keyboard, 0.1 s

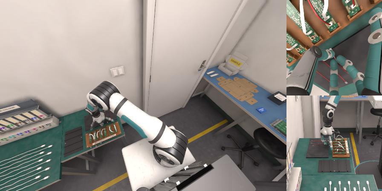R -385 897 405, -1 100 2, -41 -3 91, 9, tips 0 -12 144, 100 -32 139, 8 10 145, -8 10 145, -98 -32 140. Base. Camera 1731, 0 77 63, 100 0 0

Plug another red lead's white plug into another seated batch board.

> r1 w1 x1
